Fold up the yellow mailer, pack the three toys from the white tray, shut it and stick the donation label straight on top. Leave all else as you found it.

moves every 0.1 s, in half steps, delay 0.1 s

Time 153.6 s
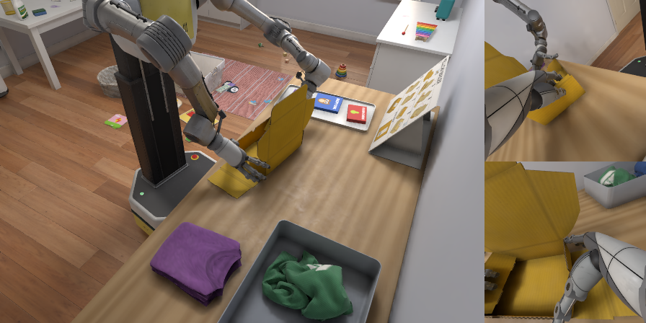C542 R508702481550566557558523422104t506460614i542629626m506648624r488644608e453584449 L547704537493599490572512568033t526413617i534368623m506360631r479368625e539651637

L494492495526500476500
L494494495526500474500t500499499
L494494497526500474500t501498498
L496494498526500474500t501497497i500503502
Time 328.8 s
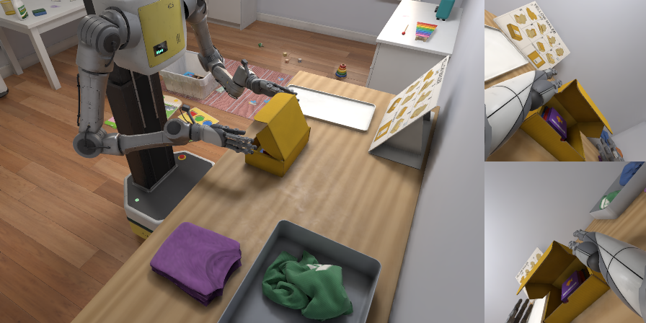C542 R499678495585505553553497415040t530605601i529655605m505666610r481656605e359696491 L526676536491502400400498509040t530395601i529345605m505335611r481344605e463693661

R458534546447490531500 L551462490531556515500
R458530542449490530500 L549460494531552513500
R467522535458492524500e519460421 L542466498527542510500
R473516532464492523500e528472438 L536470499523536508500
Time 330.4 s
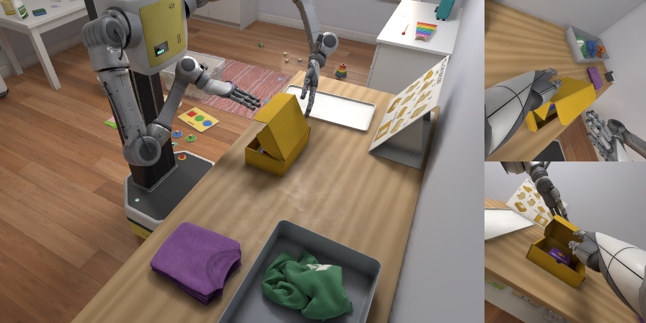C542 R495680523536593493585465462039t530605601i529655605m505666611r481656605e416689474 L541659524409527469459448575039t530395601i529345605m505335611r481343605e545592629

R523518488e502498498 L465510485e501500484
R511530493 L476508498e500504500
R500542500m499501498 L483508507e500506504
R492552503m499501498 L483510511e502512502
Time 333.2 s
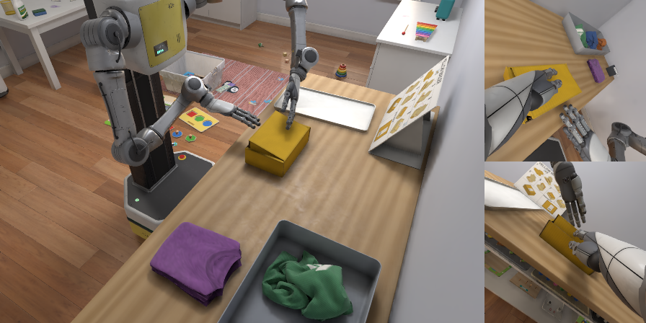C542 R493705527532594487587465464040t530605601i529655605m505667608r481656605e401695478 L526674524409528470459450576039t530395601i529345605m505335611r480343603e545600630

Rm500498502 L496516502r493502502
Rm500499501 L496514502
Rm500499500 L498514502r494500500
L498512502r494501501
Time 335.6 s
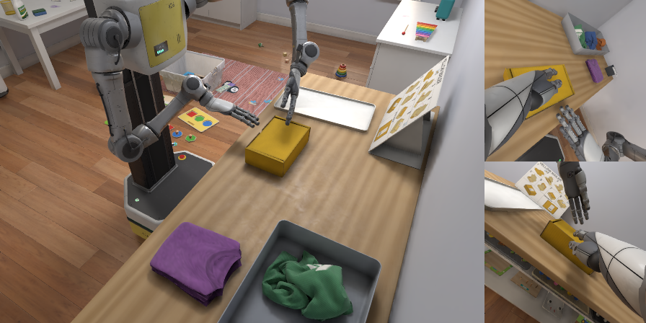C542 R493705527531594487587466464039t530605601i529655605m505665610r481656605e388702498 L526668524409528470460448575039t530395601i529345605m505335611r481344606e545595631

R463492420498502496500e432492472 L511480515500504496500
R450488387e423476421 L528480527499512488500
R447486375498502496500e420462409 L545494538496522474500
R449484375496502496500e420454411 L558506547495532463500
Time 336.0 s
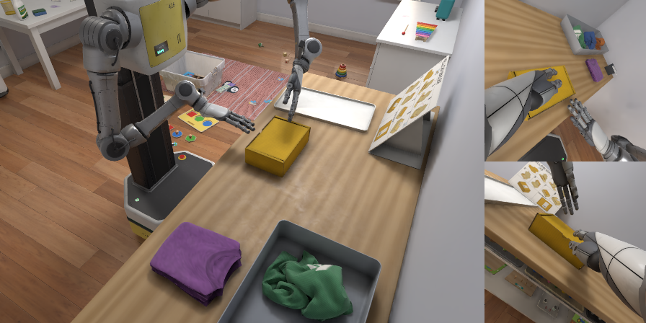C542 R486703510533593486586464464039t530605601i529655605m505665610r481656605e372697486 L530665529409533475461451578039t530395601i529345605m505335611r481344606e544590632

R454480380497504494500e423446415 L566512552496536459500
R462474380495506493500e431442420 L568514552496538457500
R469468379495506492500e440436426 L567514554496538457500
R477464377493506491500e448436433 L565516554496538457500
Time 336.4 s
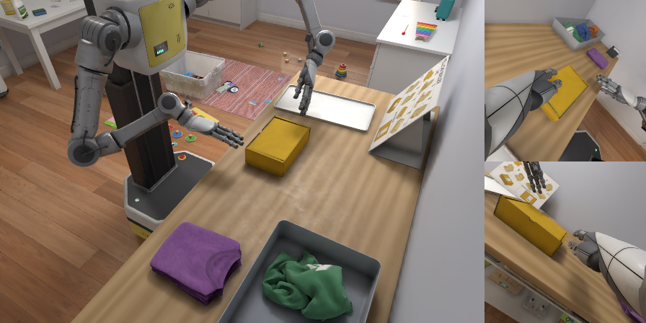C542 R477699484536592483584460463039t530605601i529655605m505665610r481656605e357685469 L545669541419559495469465588039t530395601i529345605m505335611r481344606e544587631

R483458378493506489500e455438442 L565514554496538455500
R481458380493508489500e456438452 L564516554496538455500
R474458383491508489500e451440464 L563516556496538457500
R464462386491508489500e442440477 L563516558496538457500
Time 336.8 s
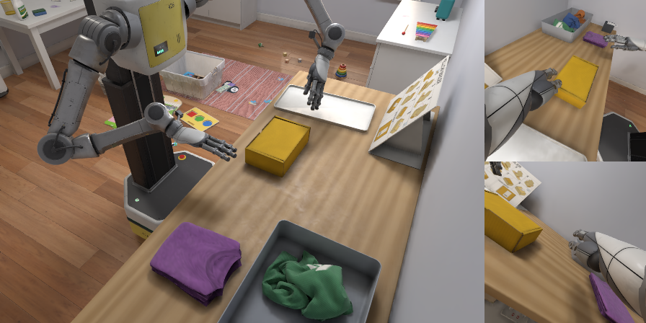C542 R474691461541589479580454461039t530605601i529655605m505665610r481656605e349674460 L558673551439578510483474595039t530395601i529345605m505335611r481344606e543586632

R454466387491508487500e436444492 L563516558494538457500
R441470390491508487500 L561516558494538457500
R431474392491508489500 L561518558496538455500
R425478393493508489500 L563518560496536455500
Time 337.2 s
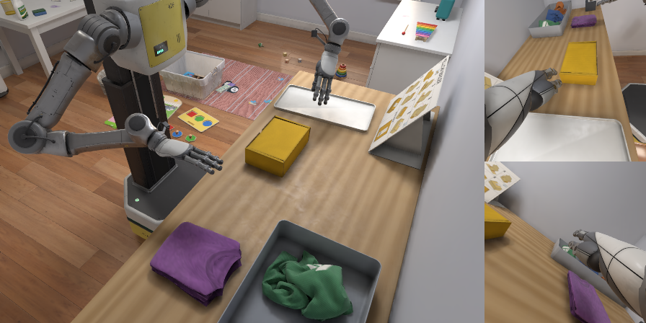C542 R466684437547584472574446460039t530605601i529655605m505665610r481656605e335661457 L573678563470593520503480598039t530395601i529345605m505335611r481344606e543586636

R423480395493508489500 L561520558496536457500
R421482399493508491500 L546514544497528468500
R418484400493508491500 L522506522
R414488404495508492500
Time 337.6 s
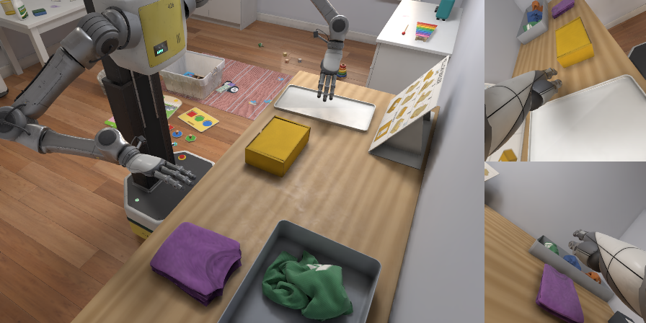C542 R448678412552579466568438460039t530605601i529655605m505665610r481656605e321654465 L587682575504598520522480595039t530395601i529345605m505335611r481344606e541588643

R412490406495506493500
R410490410494506495500
R407490415496504496500
R405492417496504496500
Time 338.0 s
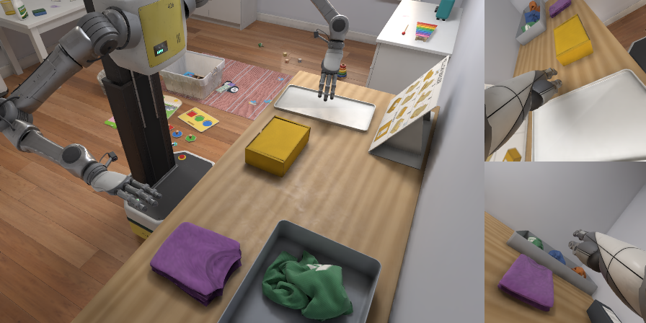C542 R430676392554575462563434460039t530605601i529655605m505665610r481656605e315651470 L587682575504598520522479595039t530395601i529345605m505335611r481344606e541588643

R405492417496504496500
R405492417496504496500
R407490419496504496500e501492490
R407492419e505492484
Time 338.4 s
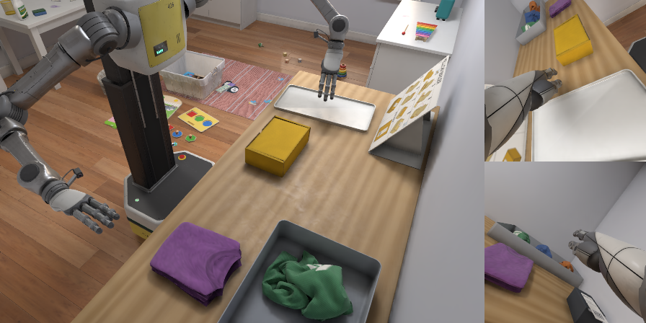C542 R413674376556573460561431460039t530605601i529655605m505665610r481656605e313649471 L587682575504598520522479595039t530395601i529345605m505335611r481344606e541588643

R407492419498504498500e510488477
R429492440498504498500e510488479
R466494473e505494488
Re503500494
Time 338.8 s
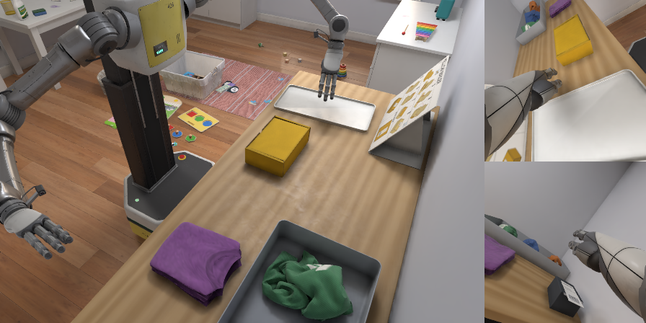C542 R395673360557571458558429460039t530605601i529655605m505665610r481656605e315647467 L587682575504598520522479595039t530395601i529345605m505335611r481344606e541588643

hold
hold
hold
hold
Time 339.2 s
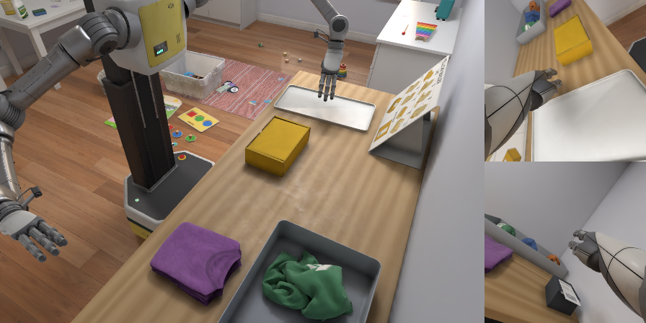C542 R394673359556571457558429460039t530605601i529655605m505665610r481656605e315647467 L587682575504598520522479595039t530395601i529345605m505335611r481344606e541588643

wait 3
Rt497488512i499494507m500497504r500498503
Rt490456531i498484516m501484514r501471521
Rt483419535i497468525m502469521r505416518
Rt483406522i498468522m502456520r508393478
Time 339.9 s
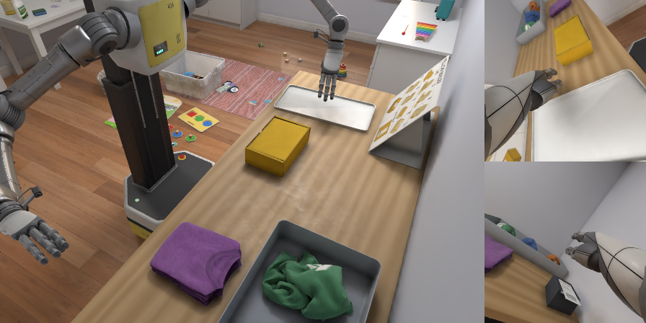C542 R394673359556571457558429460053t525581621i528645615m505656619r481640619e315647467 L587682575504598520522479595039t530395601i529345605m505335611r481344606e541588643

Rt487424504m501467512r507420446
Ri499486507m500478505r504469448
Rt497481496m500491501r501496477
Rr500500494
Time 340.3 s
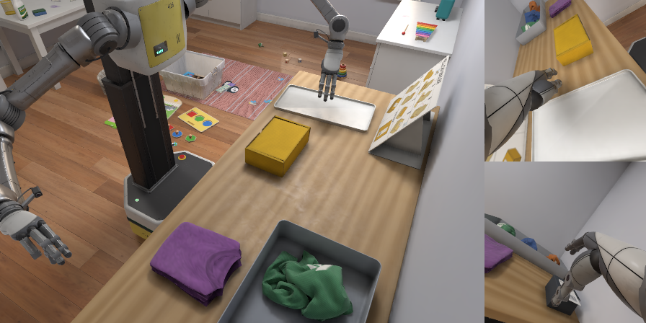C542 R394673359556571457558429460104t509493634i526613634m507614635r489544573e315647467 L587682575504598520522479595039t530395601i529345605m505335611r481344606e541588643

B500499500
B498491500
R500498502 B495476501
B492461502
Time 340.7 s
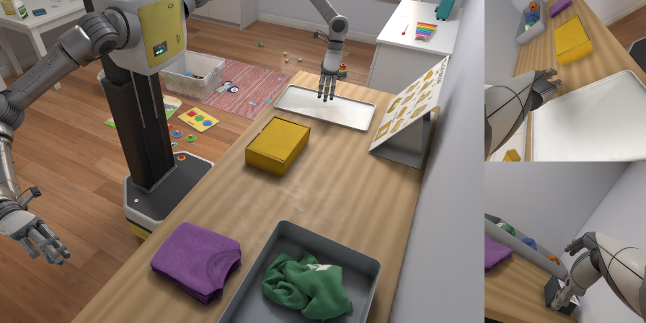C542 R394672358556571457559429460104t509490633i526612635m507612635r489543571e314647466 L586683574504598520522480595039t530395601i529345605m505335611r481344606e541588642

B490450502
B488445502
B488444502
B489450502
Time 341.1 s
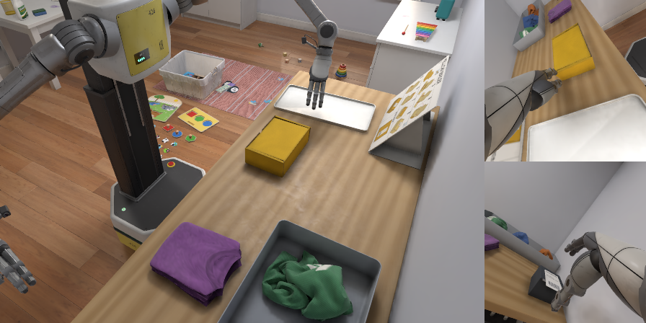C542 R378673338557571457558429460104t509490633i525612635m507612635r489543571e298647446 L569682556504598521521479595039t530395601i529345605m505335611r481344606e523588624

B492461502
B495475501
hold
hold
